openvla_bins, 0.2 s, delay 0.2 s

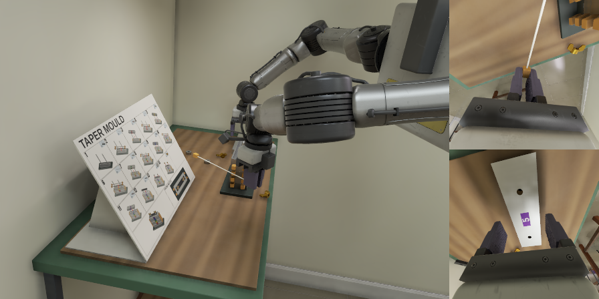R 73 -65 1425, -8 92 38, 98 14 -13, 72. L 74 84 920, -9 92 39, 69 -22 69, 11. Base. Camera 542, 8 -92 -38

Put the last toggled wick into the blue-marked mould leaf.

128 128 128 128 128 128 195 117 110 148 124 167 143 0 128 128 128
